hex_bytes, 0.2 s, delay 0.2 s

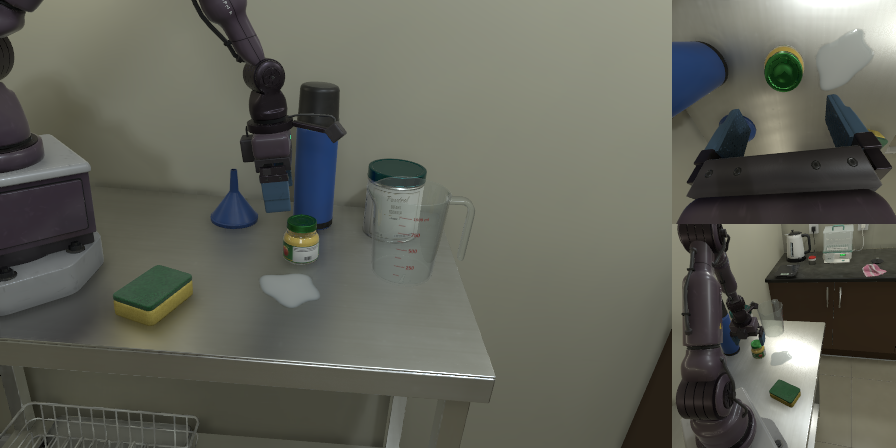R -69 315 775, 14 99 1, 6 0 -100, 94. Camera 1292, 3 43 90, 100 -7 0

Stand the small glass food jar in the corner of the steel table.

84D8089538038C2803000
